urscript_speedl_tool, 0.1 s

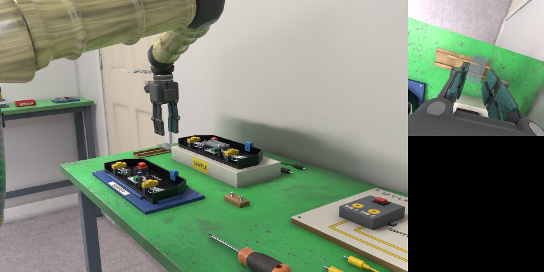R -133 273 1334, 0 100 1, 84 0 54, 38. Camera 350, -1 22 97, 100 4 0

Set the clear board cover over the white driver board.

speedl(in_tool([0.000, 0.001, 0.010, 0.00, 0.00, 0.00]), a=5)
rq_move(169)
